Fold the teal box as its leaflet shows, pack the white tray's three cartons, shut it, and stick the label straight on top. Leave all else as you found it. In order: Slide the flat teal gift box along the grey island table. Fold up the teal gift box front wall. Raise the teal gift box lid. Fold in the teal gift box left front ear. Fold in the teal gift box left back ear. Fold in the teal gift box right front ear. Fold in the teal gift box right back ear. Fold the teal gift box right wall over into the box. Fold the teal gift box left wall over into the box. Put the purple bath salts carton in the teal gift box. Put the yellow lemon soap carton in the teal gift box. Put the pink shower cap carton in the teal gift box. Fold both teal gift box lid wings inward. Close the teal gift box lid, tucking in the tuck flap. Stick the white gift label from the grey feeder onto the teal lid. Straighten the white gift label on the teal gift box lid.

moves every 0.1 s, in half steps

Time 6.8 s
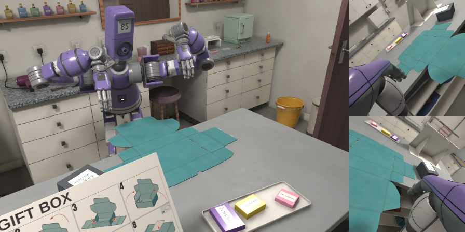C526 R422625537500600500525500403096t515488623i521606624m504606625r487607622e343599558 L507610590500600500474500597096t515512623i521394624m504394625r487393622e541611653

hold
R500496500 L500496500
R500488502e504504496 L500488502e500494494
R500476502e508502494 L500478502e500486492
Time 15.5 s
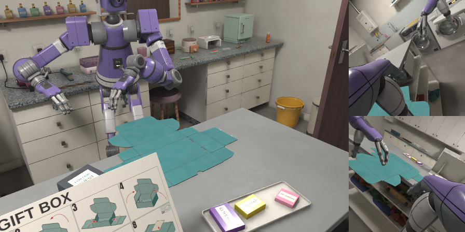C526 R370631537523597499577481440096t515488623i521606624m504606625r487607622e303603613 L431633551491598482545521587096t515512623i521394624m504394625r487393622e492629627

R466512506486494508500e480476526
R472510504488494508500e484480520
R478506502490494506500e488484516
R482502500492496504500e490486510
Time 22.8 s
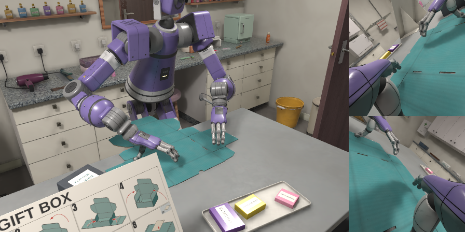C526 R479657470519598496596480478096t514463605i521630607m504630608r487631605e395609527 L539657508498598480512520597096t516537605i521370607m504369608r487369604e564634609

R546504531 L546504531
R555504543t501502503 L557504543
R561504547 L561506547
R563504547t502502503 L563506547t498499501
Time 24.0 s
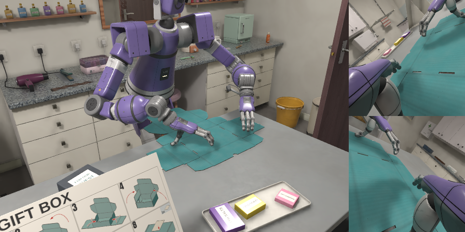C526 R515657496519598496596481478096t515463606i521630607m504630608r487631605e414626529 L575656534498598481512519597096t515536606i521370607m504369608r487369604e584617640

R553504537 L553506537
R540504527 L540506527
R522504516 L522504514
R508502506 L508502506
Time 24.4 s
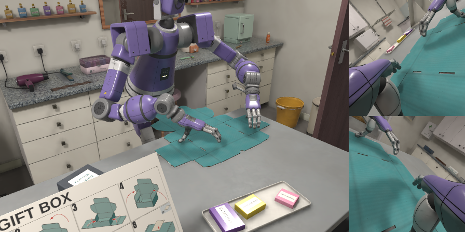C526 R522657501519598496596481478096t516463606i521630607m504630608r487631605e421631530 L582656539498598481512519597096t515536607i521370607m504369608r487369604e587611645

R502490502 L502492502t498499500
R500474502e500502502 L500476500
R500452500 L500452500
R500442500t499499499 L500440500t502500500
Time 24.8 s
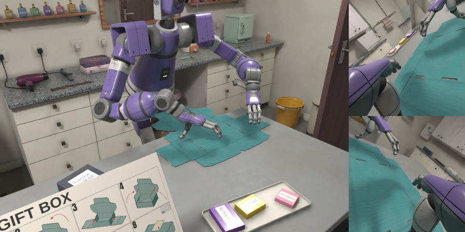C526 R522650501520598495595479478096t517465608i521630607m504630608r487631605e422631529 L582650539498598480512520597096t513536606i521370607m504369608r487369604e588609646

R500456500t498499498 L500456500t502501500
hold
Rt499499499
L500500500
Rt493502503i502494506m500495507r498495507
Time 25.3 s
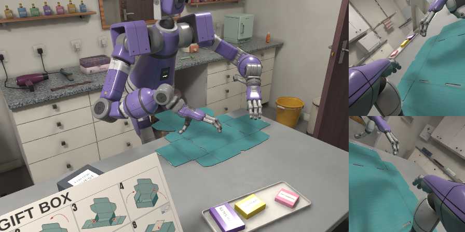C526 R522646501520598495595479478096t515464606i521630607m504630608r487631605e422630527 L582646539498598480512521597096t515536607i521370607m504369608r487369604e589606646

Rt485505505i501494506m500494507r499495507
Rt485506505i501486508m500488507r499483509
Rt488506503i501483508m499485506r499483508
Ri503486507m498489506r496482507
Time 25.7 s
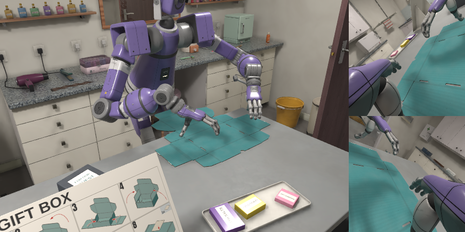C526 R522646501520598495595479478096t499471612i523615617m504618617r486615615e422630527 L582646539498598480512521597096t515536607i521370607m504369608r487369604e589606646

Ri502489506m498491506r498482505
Ri500489504m499490505r499482504
Ri499487504m500488504r501483503
Ri499486503m501487503r501486502
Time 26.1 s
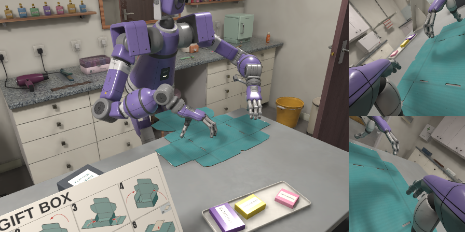C526 R522646501520598495595479478096t496473613i524600623m502604624r484593621e422630527 L582646539498598480512521597096t515536607i521370607m504369608r487369604e589606646

Ri499487503m501487503r502486502
Ri499487502m501487502r502487501
Ri499488502m500487502r502487500
Ri499487501m500487501r501487499
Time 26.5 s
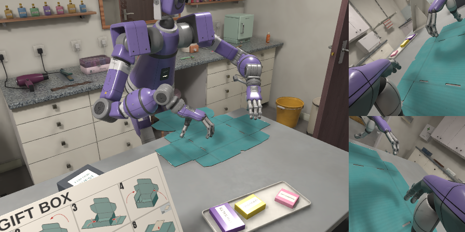C526 R522646501520598495595479478096t496473613i523583627m503588627r486576623e422630527 L582646539498598480512521597096t515536607i521370607m504369608r487369604e589606646

R502500498i499486500m500487500r501487499 L496500502t500497502i500505503m500503502r500503503
R510500490502506504500i499486499m501486500r501488499 L480498512496506504500t500492507i500510508m500509507r500508507
R522498482506512510500i499486498m501487499 L462498525492514506500t500488509i500513510m500512510r500512510
R536498472510520514500i499490498m501487498 L439496543486524508500t500490508i500512509m500511509r500512509
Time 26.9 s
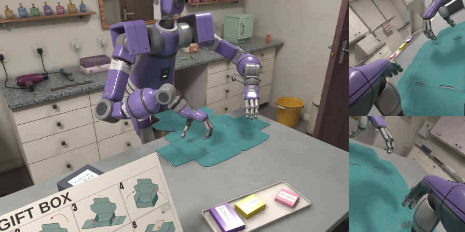C526 R523646500518598496595481475082t496473613i522568627m503572627r487562622e426630526 L579646540496597478514523596096t515531611i521377613m504375613r487374609e589605649

R546498465512524518500m500489498 L423496553484530510500t500492505i500513508m500512508r500512508
R551498463512526520500i500498500 L415496559482532512500i500512507m500512507r500512507
R551498461512526520500 L415496559482532512500t500496502i500512506m500512506r500512505
R551498461512526520500 L415496557482532512500t500496502i500512503m500512503r500512503
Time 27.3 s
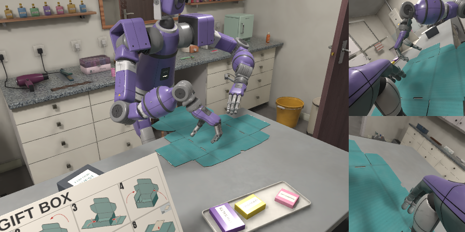C526 R533646492503600503590499457072t496473613i521560625m504560625r487560622e445629520 L560644552482593467534537586096t515521618i521394624m504392624r487392621e589594660

R551498461512528520500 L413496557484534512500t500494504i500511501m500511501r500510501
R551498459512528520500 L415496557484534512500t500492504i500510500m500512500r500512500
R549498461512526520500 L419496555482534510500t500490504i500511500m500512500r500512500
R549498461512526520500 L425496551482532510500t500487503i500512500m500512500r500512500
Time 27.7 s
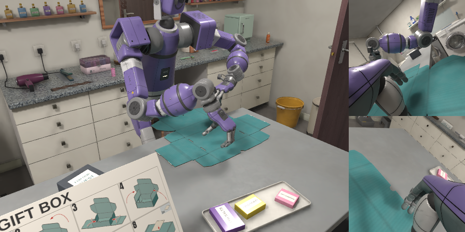C526 R543645484490599514579517441071t496473613i521560625m504559625r487560622e464623515 L542643564467587462550550571089t515512623i521409625m504408625r488408621e586592666

R549502461512526520500e574442473 L429496549482532512500i500511500m500512500r500512500
R551510459512526518500e574434475 L429502549482532512500t500489500i500505500m500505500r500505500
R547522459510524516500 L431510545484530510500t500489500i500503500m500504500r500504500
R530538472506516512500 L437520539490522506500t500490500m500502500
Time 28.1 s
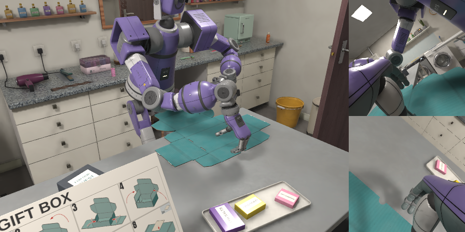C526 R552646478480595524565531431071t496473613i521560625m504559625r487560622e481610511 L528643572454579460558561554066t515499625i521419625m504417625r488417621e577599672

R514548486 L452526529494514504500t500489500e478522508
R504536494 L472518516t501491500i500506499m500504499
L490506504t501500500i501500500m500501500
Lt500499500i500499500
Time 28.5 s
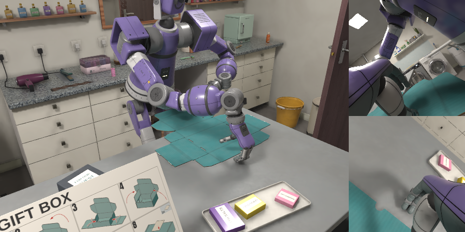C526 R555654475478594526560535428071t496473613i521560625m504559625r487560622e484609512 L520647577449577461561564546050t515487625i521423625m504421625r488419622e574602673

hold
Lm500499500
L500502500
L500514500
L500526500
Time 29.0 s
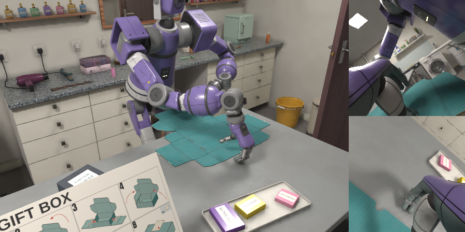C526 R555654475478594526560534428071t496473613i521560625m504559625r487560622e484609512 L520648577449577461561564546052t515487625i521420625m504420625r488419622e574603673

L500532500
L500532500
L500530500
R498500502 L500524500
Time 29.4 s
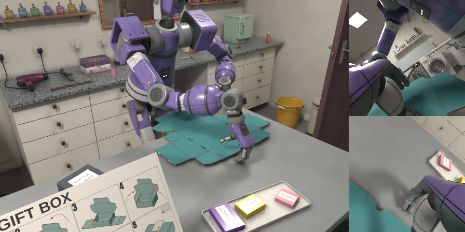C526 R555654475478594526561534428071t496473613i521560625m504559625r487560622e484609512 L519654577449577461561564546052t515487625i521420625m504420625r488419622e570607672

R488500518 L500514500
R476500534
R469500544 L500502502
R471500542e462530501
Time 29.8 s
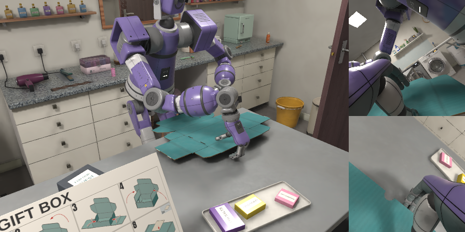C526 R552654479478594526561534428071t496473613i521560625m504559625r487560622e479614513 L520656577449577461561564546052t515486625i521420625m504420625r488419622e569608672

R482502528e474516498 Lt500500499
hold
hold
Lt500501500
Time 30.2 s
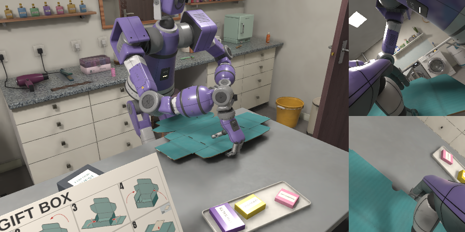C526 R549654484478594526560534428071t496473613i521560625m504559625r487560622e475617513 L520656578449577461561564546051t515486624i521420625m504420625r488419622e570608672

L500496498
L500478498t500501501
L500460500
L502446498
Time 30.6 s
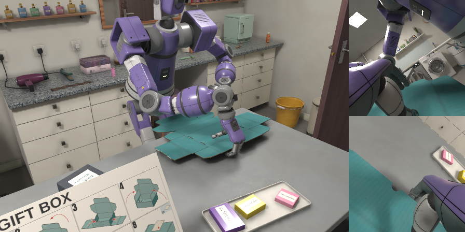C526 R549654484478594526561534428071t496473613i521560625m504559625r487560622e475616513 L520652577449577461561564546052t515487624i521420625m504420625r488419622e571606673

L506448488
L517458458502500498500e534496466
R500500500 L529472428504500494500
L537486409506500492500
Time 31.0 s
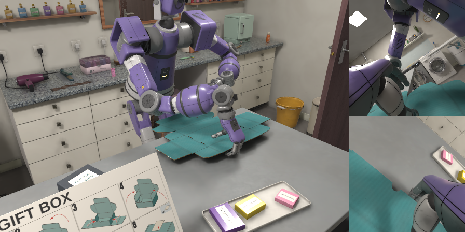C526 R549654484478594526561534428071t496473613i521560625m504559625r487560622e475616513 L523643570451578463563562547052t515487625i521420625m504420625r488419622e578605666

L537496403506500490500
L535498402506500490500
L537498403506500490500
L537498405506498490500
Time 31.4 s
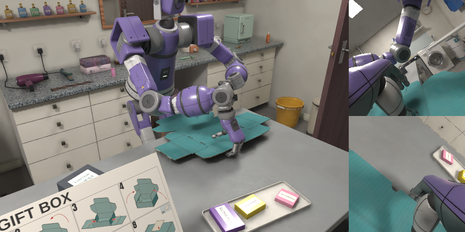C526 R549654484478594526560534428071t496473613i521560625m504559625r487560622e475616513 L531643550456583467567555550052t515487625i521420625m504420625r488419622e582615648

L537504405506498490500
L531524416
L525544432502500496500
L515548462
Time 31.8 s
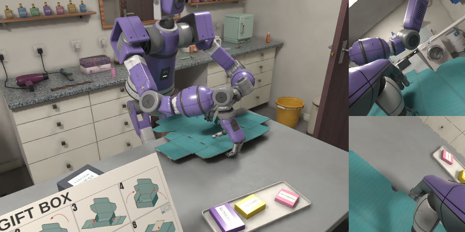C526 R549654484478594526560534428071t496473613i521560625m504559625r487560622e475616513 L538648532459586470569550552052t515487625i521420625m504420625r488419622e581621630

L506538488
Ri500499500 L500534500
R500498502i500497499 L498536502
R498490504496500496500i500494499 L496534500t498507500
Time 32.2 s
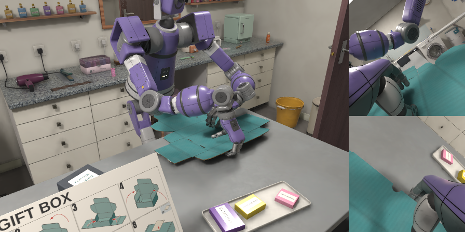C526 R548654484478594526560534428072t496473613i521562626m504559625r487560622e475616513 L540652531461587470569550552041t517476623i521420625m504420625r488419622e580623628

R496480508492500494500i500492498e478502492 Lt497513501
R492468516492498492500i500491497e468498484 Lt496519502
R488460524492498492500i499490497e468500486 L494520500t495523503
R480460532490498492500i499490497 Lt495526503
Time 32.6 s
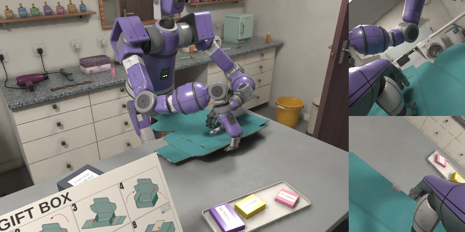C526 R547649485482596522561528426071t496473613i521559625m504559625r487560622e470616511 L540653531461587470569550552038t518473621i521420625m504420625r488419622e580623628

R475464538490500492500i499493498 Lt494528503
R471472546490500492500i500496499 Lt494531502
R469482550492498492500i501496499 Lt493533501
R467494552494498496500i501495498m501499499 Lt493535500
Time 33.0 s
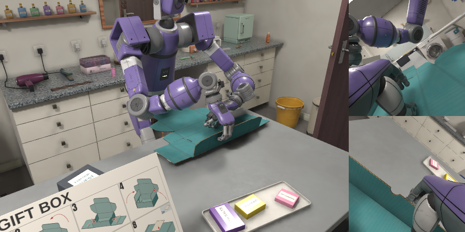C526 R541642494489598514563518424073t496473613i521561626m504561626r487560622e462621512 L539653531460587470569550552040t517475623i521420625m504420625r488419622e580623628

R467502552i501493497m501498499 Lt493536499
R471512548500498500500m501496498 Lt492536498
R473520542i499489496m501494497 Lt492537498
R480522534i498489496m500493497 Lt492536497
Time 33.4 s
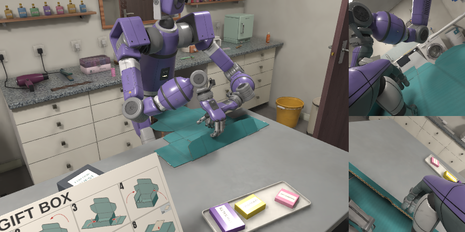C526 R535644503490599512564515424071t496473613i522558625m505559625r487560622e456625515 L539652530460587470569550552043t516478624i521420625m504420625r488419622e580623628

R486520524i498491497m500494498 Lt493537496
R498508506i498493499m499497500 Lt493537496
R508494490i498496500m498500501 Lt492535497
R520478468i499499501m498503503 Lt492532497
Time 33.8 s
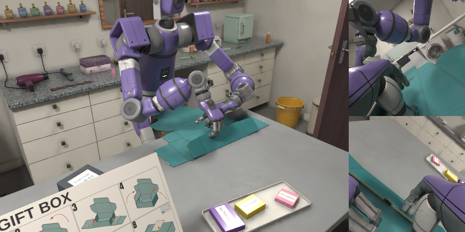C526 R535645504490599512564515424067t496473613i519555625m504556624r487560622e456625516 L538652530460587470569550552045t517480623i521420625m504420625r488419622e580623628

R533468450i501504501m499505502 Lt493530498
R543468439504500504500i503509502m501503501 Lt494527498
R545468437506500504500i505509501m501501499 Lt494525499
R539460445504500504500i505508500 Lt494523499
